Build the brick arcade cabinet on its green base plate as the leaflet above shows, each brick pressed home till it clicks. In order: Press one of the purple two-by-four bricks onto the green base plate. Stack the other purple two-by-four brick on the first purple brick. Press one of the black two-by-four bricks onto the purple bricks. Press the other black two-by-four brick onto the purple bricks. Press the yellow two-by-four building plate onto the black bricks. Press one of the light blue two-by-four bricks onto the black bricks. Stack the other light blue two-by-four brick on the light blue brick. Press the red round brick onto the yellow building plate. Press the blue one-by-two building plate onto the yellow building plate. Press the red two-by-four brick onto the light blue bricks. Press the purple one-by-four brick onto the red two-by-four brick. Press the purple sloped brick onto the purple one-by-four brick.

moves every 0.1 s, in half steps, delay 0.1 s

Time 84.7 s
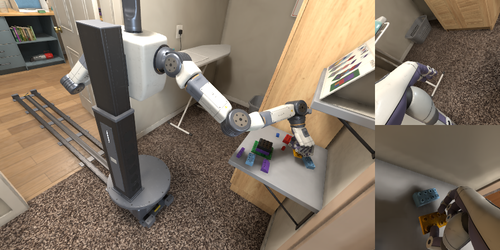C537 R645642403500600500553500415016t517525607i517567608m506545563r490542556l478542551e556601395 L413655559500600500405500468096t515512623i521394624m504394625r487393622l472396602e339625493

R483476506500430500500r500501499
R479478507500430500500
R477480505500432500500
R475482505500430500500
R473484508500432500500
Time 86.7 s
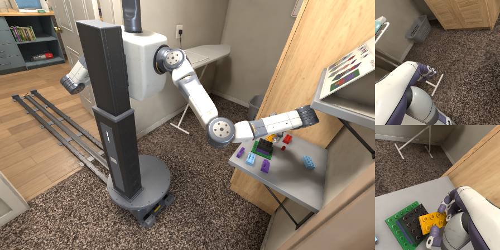C537 R612630413501600500501500600016t517525607i517567608m506545563r490543556l478542551e537599374 L413655559500600500405500468096t515512623i521394624m504394625r487393622l472396602e339625493

R469534509500456500500
R478532505500474500500
R490518502
hold
hold
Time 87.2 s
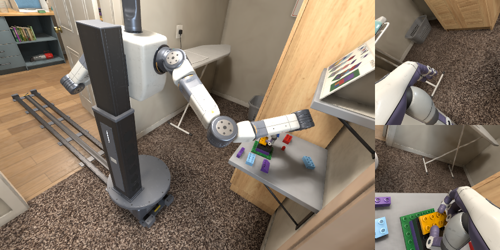C537 R606636415500600500473500596016t517525607i517567608m506545563r490543556l478542551e538598375 L413655559500600500405500468096t515512623i521394624m504394625r487393622l472396602e339625493

hold
R498504500498498502500
R498510502497496503500
R498510502
R500508500
R500506500
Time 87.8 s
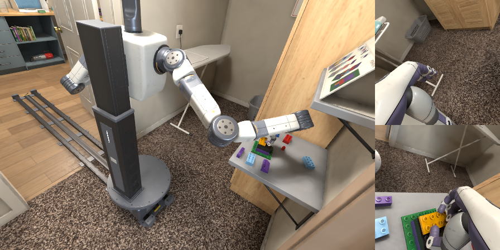C537 R605638415499600499471501596016t517525607i517567608m506545563r490543556l478542551e539597375 L413655559500600500405500468096t515512623i521394624m504394625r487393622l472396602e339625493

R500506500
R500506500
R500508500
R500516500
R500526500
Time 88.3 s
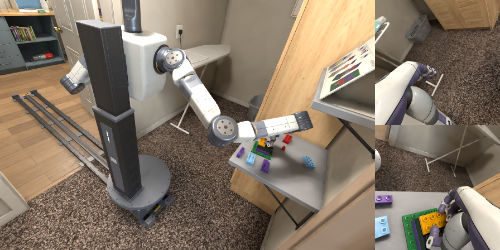C537 R605639415499600499471501596016t517525607i517567608m506545563r490543556l478542551e539598375 L413655559500600500405500468096t515512623i521394624m504394625r487393622l472396602e339625493

R500532500
R500538498
R500536498
R500538498
hold
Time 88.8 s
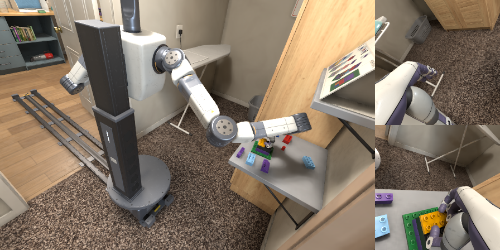C537 R605641415500600499471501596017t518524605i517567606m506545563r490543556l478542551e539599376 L413655559500600500405500468096t515512623i521394624m504394625r487393622l472396602e339625493

R500534498
R500524498
R500514498
R500508498
R500504498500500502500
R500504500
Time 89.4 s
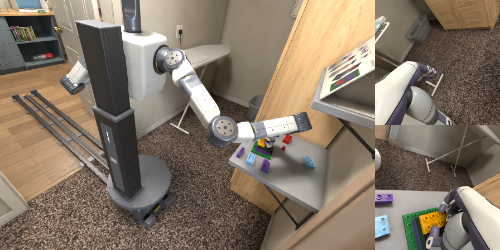C537 R605640415499600499471501596017t517524606i517567607m506545563r490543556l478542551e539599376 L413655559500600500405500468096t515512623i521394624m504394625r487393622l472396602e339625493

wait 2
R500504498t500504498i501494498
R500502498t500501499i500498499
Rt500499500i500501500
R500498500t500496500i500503500
R500488500t499494501i499505500
R500478500t499495500i499507500m500499505r500500503l501498502
R500470500m500500506r500499503l500499503
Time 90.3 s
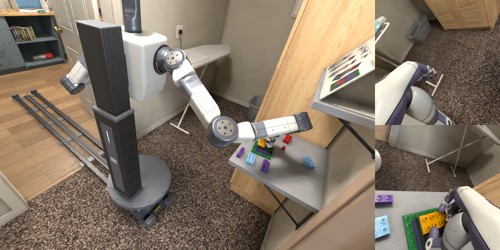C537 R605639415499600499471501596021t517521607i517570607m506545563r490543556l478542551e539598375 L413655559500600500405500468096t515512623i521394624m504394625r487393622l472396602e339625493

R500468500m500500506r500498507l501498506e505484495
R500478500m500500506r500499503
Rm500499505r500500502l500500503
Rr500500502l500500502
hold
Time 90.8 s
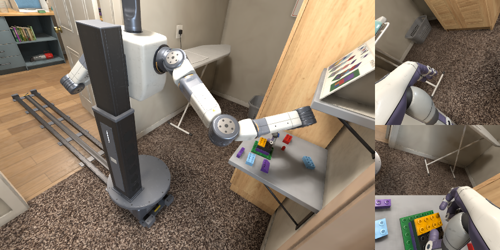C537 R605633415499600499471501596026t516519607i516575607m506544572r490541562l478539557e539596375 L413655559500600500405500468096t515512623i521394624m504394625r487393622l472396602e339625493

Rm500500501
Rt500499504i500503506m500500505r500499501
Rt501491513i501513515m499505523r500499501
Rt501481516i503523516m498528543r500500502
Rt500474512i505524510m497551544r500500502l501500501
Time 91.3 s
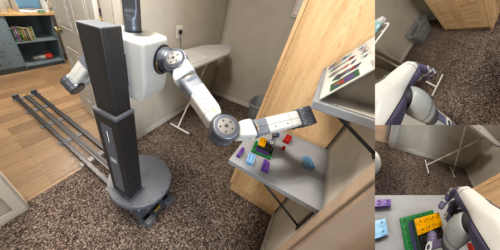C537 R605633415499600499471501596036t517513616i516584619m507545589r490540564l478539558e539596375 L413655559500600500405500468096t515512623i521394624m504394625r487393622l472396602e339625493

Rt501479504i505513503m498551526
Rt498488500i505505500m503537508
Rt498495499i503502499m503518500
hold
R498498498t499505501i501497500m501496500
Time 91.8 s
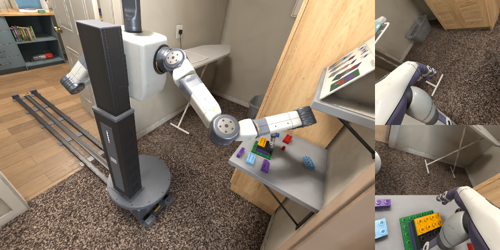C537 R605633415499600499471501596096t516488623i523603625m506605625r490540566l479539559e539596375 L413655559500600500405500468096t515512623i521394624m504394625r487393622l472396602e339625493

R489484488t500504501m500495500
R478472472500502500500t500507501m500495500
R459476452500516500500m500496500
R445490436500532500500
R448504438500548500500i500504498
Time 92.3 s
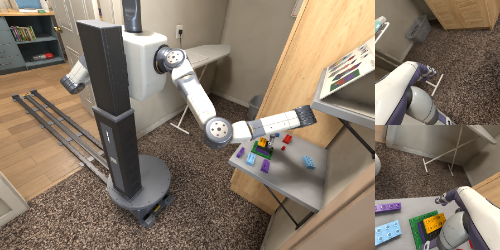C537 R599629407499600499479501598087t515496624i524596627m506599625r490540566l479539559e534597372 L413655559500600500405500468096t515512623i521394624m504394625r487393622l472396602e339625493

R456516446500560500500t500503500i500507498m500499500
R464528457502566500500t500508501i500504499m500497500r500500498l500500498
R470536464502564498500t500499500i500503498m500499500r500501500l500499500e407536495
R478544474500552498500t500497500i500501499r500500501l500500501
R484548485500540500500i500502499m500501500r500500501l500500501
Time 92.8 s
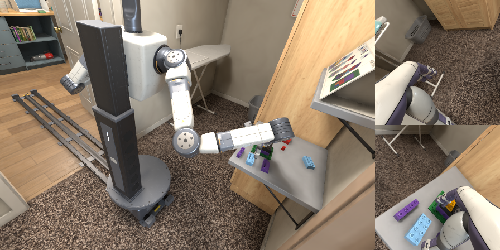C537 R588635395500600500533500594082t515499625i523597627m506596625r490540565l479539559e508608367 L413655559500600500405500468096t515512623i521394624m504394625r487393622l472396602e339625493

R493534495500522500500m500501500
Ri501504498
Ri501506498
Rt500504501m500498500r500500499
R500502500t500504500i500505498m500495500r500499500
R500512500i500503498r500500501
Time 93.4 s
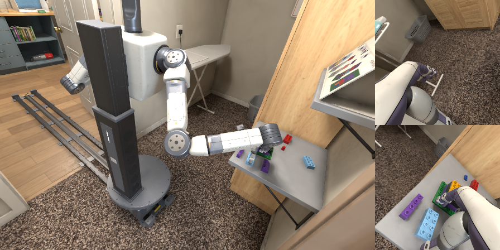C537 R587641393500600500546500589084t515498625i524596627m506596625r490540566l478539560e501612369 L413655559500600500405500468096t515512623i521394624m504394625r487393622l472396602e339625493

R500522500i500503498m500495500r500500501
R500526500t500503499i500503498m500495500
R500524500t500504500i500504498m500495500
R502516500t500504500m500495500
R502508500t500505500i501509498m500495500
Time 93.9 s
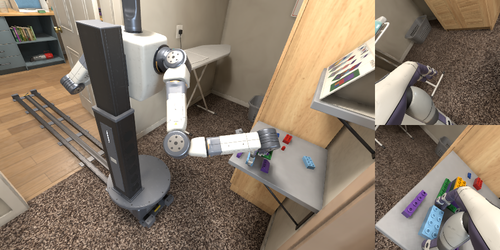C537 R587646393500600500546500589074t515503624i523595627m506588625r490540567l478539560e500613370 L413655559500600500405500468096t515512623i521394624m504394625r487393622l472396602e339625493

R500504500m500495500
Rt500504500m500495500
Rt500504500m500495500
Rt500508500i500499500m500496499r500500499
Rt501525497i499490502m500489497r500500497l500500498
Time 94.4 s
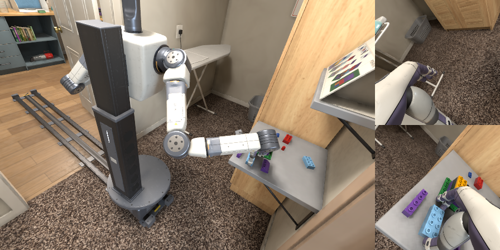C537 R587647393500600500546500589070t515507624i524602626m506583626r490540567l478539560e500614370 L413655559500600500405500468096t515512623i521394624m504394625r487393622l472396602e339625493

Rt502539492i499482503m500482495l501500497
Rt502540491i499485502m500478494r500500497
Rt501538490i500489500m499472493r500500497l501501497
R500496500i500490500r500500497
R500478500t502539489i500491500r500500497l500500498
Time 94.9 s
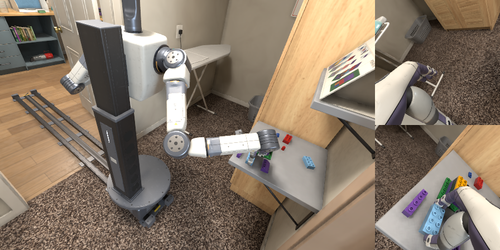C537 R587647393500600500546500589058t516512625i523587629m506584625r490540562l479540556e500614370 L413655559500600500405500468096t515512623i521394624m504394625r487393622l472396602e339625493

R502458502500502500500t502540489i500492500m500474493r500500497l500500498
R519440510
R536430525500502500500t501541489i500492500r500501497l500501498
R557436539500502500500
R572452548500502500500
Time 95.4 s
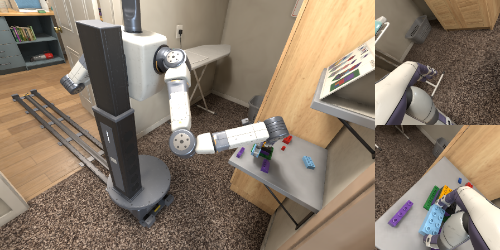C537 R592633397500600500547500588058t516512625i523587629m506583625r490540558l479540553e506610368 L413655559500600500405500468096t515512623i521394624m504394625r487393622l472396602e339625493

R576474551500504500500i500493500m500475493r500501499l500501499
R574492550
R557512539
R538522527t501541489i500492500r499501499
R519518512
